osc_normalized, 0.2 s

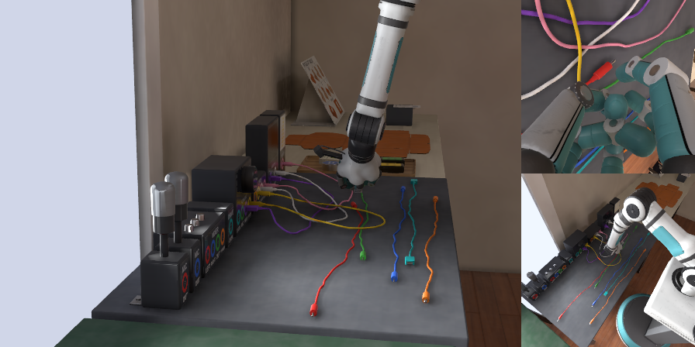R 545 -211 57, 13 -68 -72, -89 -40 22, 20, tips 0 11 128, 25 -8 147, 15 22 147, 14 -9 108, 21 8 84. Base. Camera 407 1730 519, 18 -96 -21, -98 -19 0

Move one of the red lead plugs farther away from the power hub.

[0.001, -0.066, -0.117, 0.012, 0.002, 0.046, 0.56, 0.000, 0.001, 0.010, 0.000, 0.000, 0.000, 0.000, 0.000, 0.000, -0.005, 0.000, -0.010, 0.000, 0.000, 0.000, 0.000, 0.000, 0.000]
